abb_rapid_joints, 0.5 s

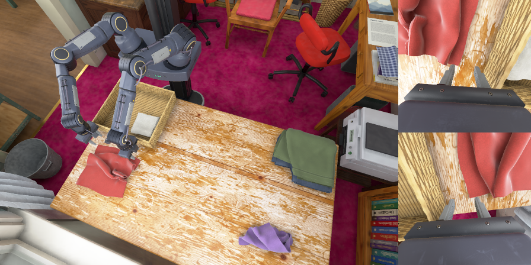R joints 13 81 45 51 -70 73 -55, 644 -137 831, 1 -1 -100, 100 -6 1, 47. L joints -21 81 -39 48 22 60 -85, 648 111 831, 1 0 -100, -100 -9 -1, 46. Torso joints 566. Base. Camera 836 594 1837, -38 -17 -91, -33 94 -4
T_ROB_R: MoveAbsJ [13.1,80.7,44.7,50.9,-70.4,73.0,-54.7], vmax, fine, tool0;
T_ROB_R: g_MoveTo 47.3;
T_ROB_L: MoveAbsJ [-20.6,81.0,-39.2,47.9,21.8,59.7,-85.3], vmax, fine, tool0;
T_ROB_L: g_MoveTo 46.3;
Set_torso [566.0];
Set_base [0.0,0.0,0.0];

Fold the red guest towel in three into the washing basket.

T_ROB_R: MoveAbsJ [13.0,86.2,43.7,45.9,-72.1,69.1,-66.2], vmax, fine, tool0;
T_ROB_L: MoveAbsJ [-17.3,86.8,-38.0,42.4,21.8,57.1,-94.2], vmax, fine, tool0;
Set_base [0.0,-0.1,0.0];
